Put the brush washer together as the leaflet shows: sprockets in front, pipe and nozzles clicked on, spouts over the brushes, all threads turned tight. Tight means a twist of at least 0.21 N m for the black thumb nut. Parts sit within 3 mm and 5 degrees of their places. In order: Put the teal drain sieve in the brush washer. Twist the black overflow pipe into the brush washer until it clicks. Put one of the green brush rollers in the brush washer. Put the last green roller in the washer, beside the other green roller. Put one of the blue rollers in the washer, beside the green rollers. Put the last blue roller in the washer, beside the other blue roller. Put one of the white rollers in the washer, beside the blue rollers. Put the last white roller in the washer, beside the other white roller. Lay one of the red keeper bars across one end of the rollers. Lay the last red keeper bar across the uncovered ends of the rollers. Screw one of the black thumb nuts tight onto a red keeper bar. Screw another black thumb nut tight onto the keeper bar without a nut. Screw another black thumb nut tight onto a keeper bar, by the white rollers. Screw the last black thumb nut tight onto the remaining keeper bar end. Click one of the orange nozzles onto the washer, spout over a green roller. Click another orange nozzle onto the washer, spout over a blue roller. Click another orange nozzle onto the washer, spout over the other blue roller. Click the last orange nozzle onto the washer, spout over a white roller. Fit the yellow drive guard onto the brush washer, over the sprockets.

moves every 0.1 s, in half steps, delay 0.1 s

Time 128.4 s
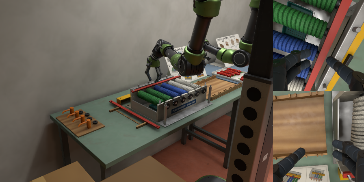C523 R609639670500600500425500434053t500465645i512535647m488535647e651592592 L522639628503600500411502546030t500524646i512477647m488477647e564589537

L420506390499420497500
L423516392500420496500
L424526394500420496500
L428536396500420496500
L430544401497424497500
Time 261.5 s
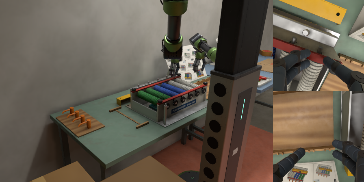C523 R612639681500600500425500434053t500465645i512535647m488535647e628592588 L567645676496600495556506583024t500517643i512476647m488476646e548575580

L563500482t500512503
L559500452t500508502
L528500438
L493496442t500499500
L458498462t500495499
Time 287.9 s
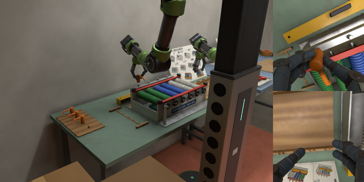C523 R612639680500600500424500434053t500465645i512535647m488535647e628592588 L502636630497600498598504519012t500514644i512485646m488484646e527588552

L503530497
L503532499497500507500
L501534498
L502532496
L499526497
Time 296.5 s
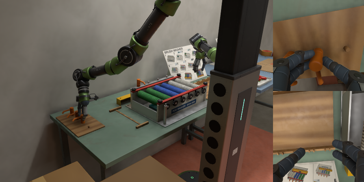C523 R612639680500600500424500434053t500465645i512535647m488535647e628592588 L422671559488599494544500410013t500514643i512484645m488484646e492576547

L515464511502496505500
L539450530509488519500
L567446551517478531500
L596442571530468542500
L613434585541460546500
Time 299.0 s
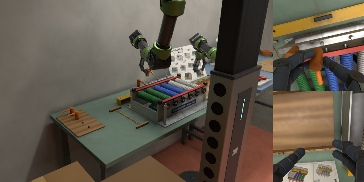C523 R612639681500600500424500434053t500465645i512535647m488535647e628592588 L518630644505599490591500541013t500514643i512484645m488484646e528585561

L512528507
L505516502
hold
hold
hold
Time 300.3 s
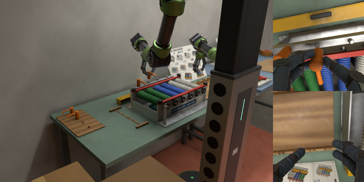C523 R612639680500600500424500434053t500465645i512535647m488535647e628592588 L519634645506599487590500544013t500514644i512485645m488484646e528584562

L500508500500500504500
L500516500499500508500
L500524500497500512500
L500526500499498513500
L500530500
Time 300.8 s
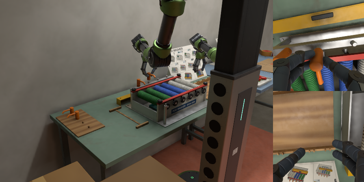C523 R612639680500600500424500434053t500465645i512535647m488535647e628592588 L519637645501599486590505544013t500514644i512485645m488484646e529584563

L501534498
L499534497501500503500
L499530497
L499524497
hold
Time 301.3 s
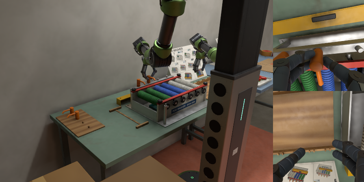C523 R612639680500600500424500434053t500465645i512535647m488535647e628592588 L519642645499599486589507544012t500515644i512485645m488485645e529584563

hold
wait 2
L499504497
L499496497
L499494497
L501492498
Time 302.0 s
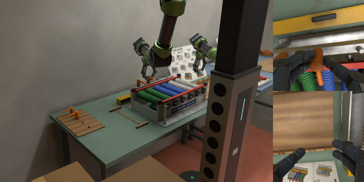C523 R612639681500600500424500434053t500465645i512535647m488535647e628592588 L519642645499599486589507544012t500515644i512485645m488485646e529585563

hold
hold
hold
L502498496
hold
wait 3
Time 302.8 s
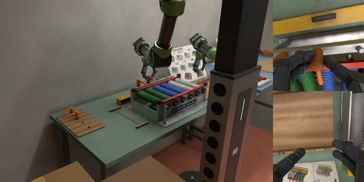C523 R612639681500600500424500434053t500465645i512535647m488535647e628592588 L519642645499599486589507544013t500515644i512485645m488485646e529585562

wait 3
Lt500483493i500516494m500517493
L501496498t500495498i500505498m500505498
L499494497t500501500i500499500m500499500
Lt500502500i500498500m500498500
Lt500503500i500497500m500497500
Lt500504500i500496500m500496500
Lt500506500i500494500m500494500
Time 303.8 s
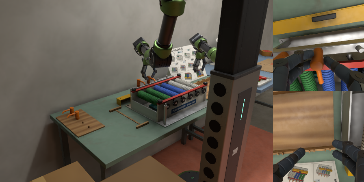C523 R612639680500600500424500434053t500465645i512535647m488535647e628592588 L519642645499599486589507544020t500519644i512482646m488481646e529585562

L501498498t500505501i500495501
Lt500504501
hold
hold
hold
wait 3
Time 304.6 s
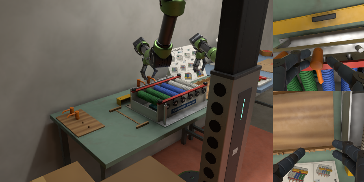C523 R612639680500600500424500434053t500465645i512535647m488535647e628592588 L519641645499599486589507544031t500525645i512477647m488476646e529585562

hold
L499494497
L499474497
L498450495502502501500
L487422485514512504500
L469406471529522508500
L442404453544534515500
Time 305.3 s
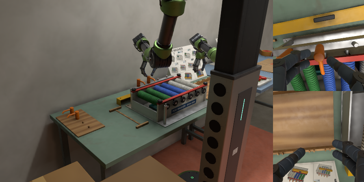C523 R612639681500600500424500434053t500465645i512535647m488535647e628592588 L517631644496600493591506540031t500525645i512477647m488476646e530586559

L422412435553542523500
L405434423553546532500
L397454417551548542500
L393474416543548552500
L391488415534546561500
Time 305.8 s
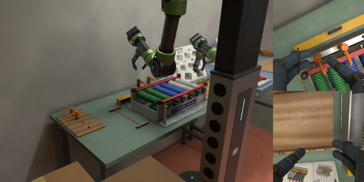C523 R612639680500600500424500434053t500465645i512535647m488535647e628592588 L498618631478592531597518515031t500525645i512477647m488476646e533591539

L388500413521544566500
L384510411506542570500
L379518412491542570500
L377524413476540570500
L377528413463540564500
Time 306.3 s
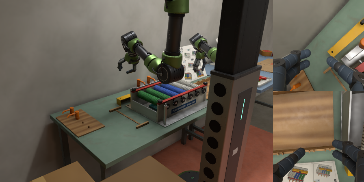C523 R612639680500600500424500434053t500465645i512535647m488535647e628592588 L474620614452574547580559488031t500525645i512477647m488476646e540593527

L377532413453538558500
L375536412443538549500
L375538412437538540500
L374538414431538528500
L374540414427538516500
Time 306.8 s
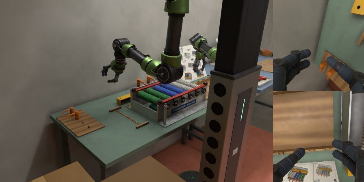C523 R612639680500600500424500434053t500465645i512535647m488535647e628592588 L449627597440572535549568445031t500525645i512477647m488476646e536593530

L373540416427540503500
L376540419429540488500
L383538424434540475500
L391534430441538465500
L407528439452532461500
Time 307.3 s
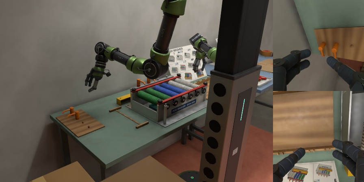C523 R612639680500600500424500434053t500465645i512535647m488535647e628592588 L425635581454587514531531410031t500525645i512477647m488476646e518589541

L421522447461526459500
L437516459471520461500
L451510467477516463500
L463506475482512470500
L473502482488510477500
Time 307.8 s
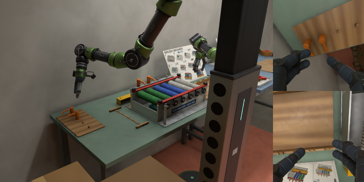C523 R612639680500600500424500434053t500465645i512535647m488535647e628592588 L413640572480598500521504402031t500525645i512477647m488476646e497579549

L484500486493506486500
hold
hold
hold
hold
hold
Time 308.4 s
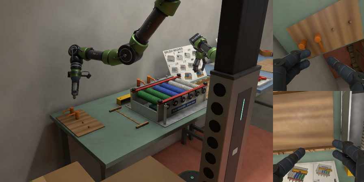C523 R612639680500600500424500434053t500465645i512535647m488535647e628592588 L411640571486599497519500402031t500525645i512477647m488476646e492575550

hold
L504498502
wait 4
R503504499 L503504499
R503518499e499518502 L503516499e497516501
R503538499e499536502 L503536499e497534501
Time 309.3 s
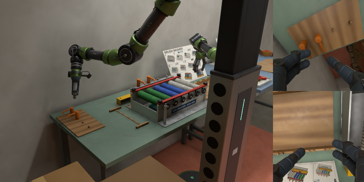C523 R612639680500600500424500434053t500465645i512535647m488535647e628593588 L411640571486599497519500402031t500525645i512477647m488476646e492576551

R501556498e499552502 L503554499e497548501
R501562498e499556502 L503562499e497552503
R501560498e499556502 L500558500e497552503
R503556499e499556502 L501554498e497554501
R503546499e499556502 L501544498e499556502
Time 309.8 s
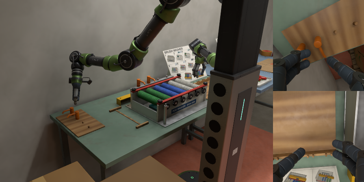C523 R612650680500600500424500435053t500465645i512535647m488535647e628603588 L411651571486599497519500402031t500525645i512477647m488476646e492586551

Re498542504 Le500542500
hold
hold
hold
hold
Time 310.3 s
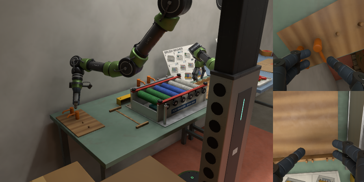C523 R612655680500600500424500434053t500465645i512535647m488535647e628608588 L411656571486599497519500402031t500525645i512477647m488476646e492592550

L504516500
L504532502
L504550502
L504558502
L504556502
L504550500
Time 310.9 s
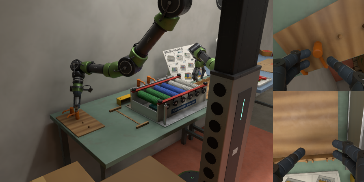C523 R612655680500600500424500434053t500465645i512535647m488535647e628608588 L411664571486599497519500402031t500525645i512477647m488476646e491590551

L503540499501500498500
L503528499
L501516498
L503506499
hold
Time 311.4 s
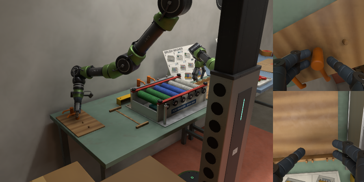C523 R612655680500600500424500434053t500465645i512535647m488535647e628608588 L412671571487599497519500402031t500525645i512477647m488476646e489588552

Lt500496500i500504500m500503500
Lt500488500i500512500m500511500
Li500511500
Lt500497499i500502499m500502500
Lt500489495i500508497m500509497
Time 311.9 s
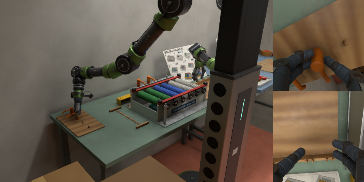C523 R612655680500600500424500434053t500465645i512535647m488535647e628608588 L412671571487599497519500402016t500517646i512485647m488482647e489588552

Lt500478488i500516492m500517492
Lt500473485i500522490m500523490
Lm500523489
Lt500480491i500518493m500520492
Lt500483493i500515494m500518493
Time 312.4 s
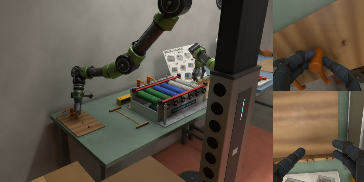C523 R612655680500600500424500434053t500465645i512535647m488535647e628608588 L412671571487599497519500402012t500514643i512486646m488483646e489588552

hold
hold
L507482503501500503500
L516464509503496508500
L541452525511490520500
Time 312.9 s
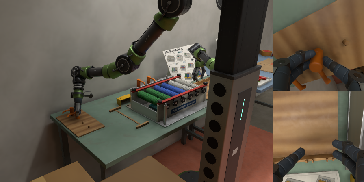C523 R612655680500600500424500434053t500465645i512535647m488535647e628608588 L412670572486599498519500402013t500514644i512486646m488483646e491590552

R503500499 L569448542520484535500
L596444555530476546500t500480491i500517493m500520492
L614436568543470552500t500477488i500519491m500522490
L626428576552466549500t500474486i500521490m500525488
L633426581562464543500
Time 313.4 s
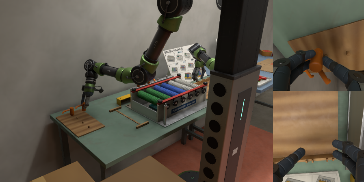C523 R612655680500600500424500434053t500465645i512535647m488535647e628608588 L426659582460591510529523407013t500514644i512486646m488483646e518604542

L635424581568466530500t500475487
L634426583573468517500
L634426583575470505500
L633426585574472491500
L633428585571474477500
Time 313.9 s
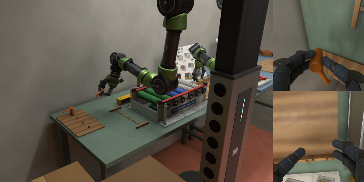C523 R612655680500600500424500434053t500465645i512535647m488535647e628608588 L452644599440572536541566437012t500514643i512486646m488483646e538609528

L632428587567476466500
L633432590561480455500
L632434591555480445500
L634436592545482439500
L636440593536482433500
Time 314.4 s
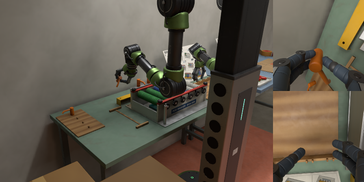C523 R612655680500600500424500434053t500465645i512535647m488535647e628608588 L478630618449565556566571477012t500514643i512486646m488483646e542609524

L638444594523482429500
L637450596511480426500
L638456598496478426500
L637466600480476428500
L634480598464474434500
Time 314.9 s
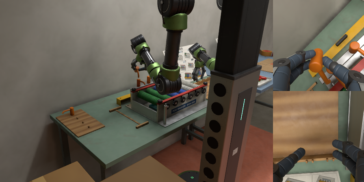C523 R612655680500600500424500434053t500465645i512535647m488535647e628608588 L505620637474577558594534496012t500514643i512486646m488483646e535608538

L627494593449474442500
L614510583439474455500
L597524572434474466500
L576534556436478476500
L556540542439482484500
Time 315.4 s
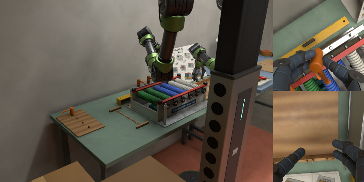C523 R612655680500600500424500434053t500465645i512535647m488535647e628608588 L529622654496597522600502509012t500514643i512486646m488483646e532600565

L539544530448486490500
L530546522457488494500
L519546513469490497500t500476488m500526487
L510540507480492500500
L504528502489496500500
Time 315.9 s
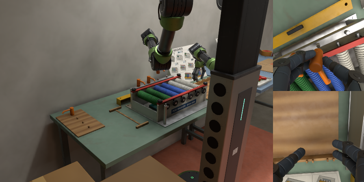C523 R612655681500600500424500434053t500465645i512535647m488535647e628608588 L536631660502599489598500518012t500514643i512486646m488483646e532592579

Lt500481492i500517493m500522490
Lt500484494i500514495m500519492
hold
Lt500483493
hold
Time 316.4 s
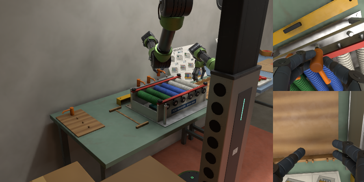C523 R612655680500600500424500434053t500465645i512535647m488535647e628608588 L536634660502599486598500519013t500515644i512487646m488484646e532591580

hold
hold
L498498495
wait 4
L498512499503500503500
L497526501503502508500
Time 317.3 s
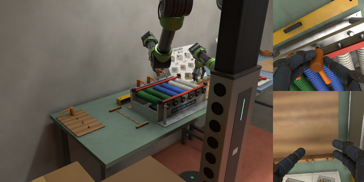C523 R612655680500600500424500434053t500465645i512535647m488535647e628608588 L536634660502599486598500519013t500515644i512487646m488484646e532592579

L498536499
L501540498501502507500
L501538498
L501534498
L500526496t500481492i500514494m500519491
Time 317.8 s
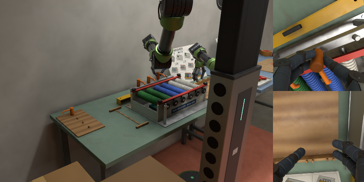C523 R612655680500600500424500434053t500465645i512535647m488535647e628608588 L536641660498599487598504518013t500515644i512487646m488484646e533592579

Lt500478490i500517493m500521490
L498516495t500476488i500519491m500523489
Lt500474487i500520491m500524489
Lt500475487m500524488
hold
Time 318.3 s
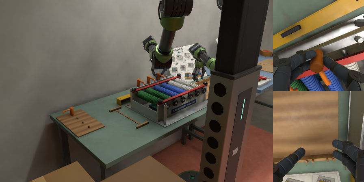C523 R612655680500600500424500434053t500465645i512535647m488535647e628608588 L536643660498599488598505518012t500515644i512487646m488484645e533592579

L500506496
L500500496
L499494497
L499492497
hold
hold
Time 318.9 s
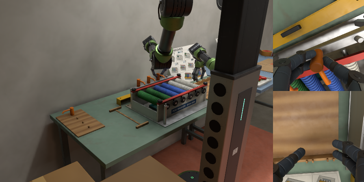C523 R612655681500600500424500434053t500465645i512535647m488535647e628608588 L536642660498599487598505518012t500515644i512487646m488484645e533592578

hold
L499496497t500487495i500510496m500513495
L499498497t500499500i500501500m500501500
Lt500501500i500499500m500499500
Lt500502500i500497500m500498500
Lt500503499i500496499m500497499
Lt500505500i500492500m500494500
Lt500507500i500492500m500493500
R499494497 L502496496t500505501i500494501m500496501
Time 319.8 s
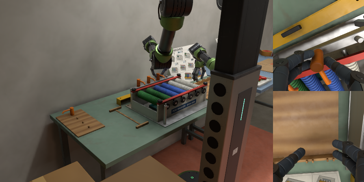C523 R612655680500600500424500434053t500465645i512535647m488535647e628608588 L536642660498599487598505518024t500521644i512480646m488478645e533592579

R499478497 L502476496m500499501
R501454498 L500452496504500500500
R501426498 L489426491519506502500
R501404498 L476412481540514504500
R501394498 L458406466557520510500
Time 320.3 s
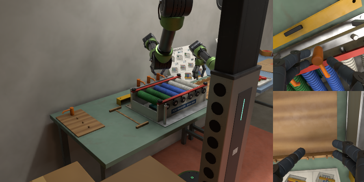C523 R612648681500600500424500434053t500465645i512535647m488535647e628608589 L535635660497600493598504517031t500525645i512476647m488476646e533594575

R502392496 L442406453570524516500
R502402496 L421416441574526526500
R502414496 L405430432572528534500
R501430498 L387448424564528548500
R501446498 L373462417555526559500
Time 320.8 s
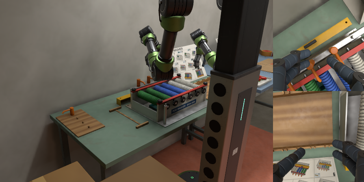C523 R613628680500600501424500434053t500465645i512535647m488535647e625609595 L521618651486590540599514504031t500525645i512476647m488476646e533605552

R501464498 L362478413539524570500
L354492409525522577500
L351506408506518579500
L350516409490516581500
L349522411474512578500
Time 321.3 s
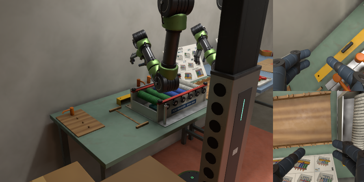C523 R613623680500600500424500434053t500465645i512535647m488535647e624609598 L492614635457565563581558496031t500525645i512476647m488476646e537609532

L349530411462510575500
L349536411450510568500
L348540413441510559500
L350542414434510550500
L349544416428510540500
